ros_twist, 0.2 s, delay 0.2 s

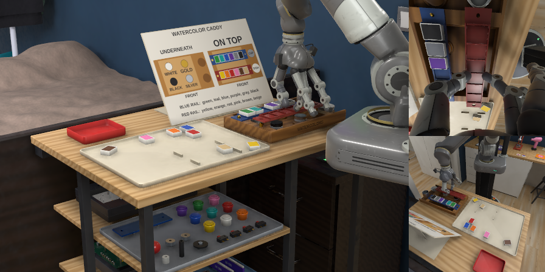R 450 -234 87, 0 0 -100, -97 26 0, 23, tips 0 -24 176, 30 110 167, 0 22 178, -30 111 168. Camera -444 1458 639, 55 -77 -33, -82 -58 -1

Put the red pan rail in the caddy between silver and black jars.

twist: {linear: {x: 0.001, y: 0.000, z: -0.025}, angular: {x: 0.00, y: 0.00, z: 0.00}}
gripper: {position: 0.008}
thumb: {thumb_x: 0.000, thumb_y: 0.000, thumb_z: 0.000}
index: {index_x: 0.000, index_y: 0.000, index_z: 0.000}
middle: {middle_x: 0.000, middle_y: 0.000, middle_z: 0.000}
ring: {ring_x: 0.000, ring_y: 0.000, ring_z: 0.000}
